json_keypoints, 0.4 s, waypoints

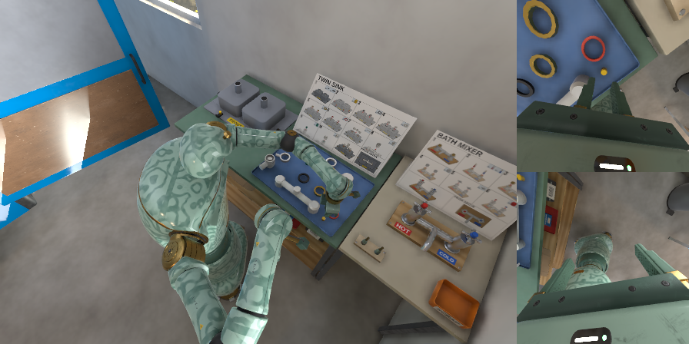R 366 -189 292, 0 0 -100, 0 -100 0, 110. L 592 55 91, 0 0 -100, -7 -100 0, 29. Base. Camera 367 -426 1067, -8 56 -83, 100 10 -3
{"right": {"points": [365.8, -189.5, 411.6, 365.7, -124.5, 291.6, 365.7, -254.5, 291.6]}, "left": {"points": [592.4, 54.3, 211.5, 590.3, 30.4, 91.4, 593.8, 79.0, 91.6]}, "base": [0.0, 0.0, 0.000]}

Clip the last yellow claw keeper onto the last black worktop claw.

{"right": {"points": [365.8, -189.3, 411.7, 365.7, -124.3, 291.7, 365.7, -254.3, 291.7]}, "left": {"points": [592.2, 51.0, 139.0, 590.2, 26.9, 19.0, 593.7, 75.6, 19.1]}}
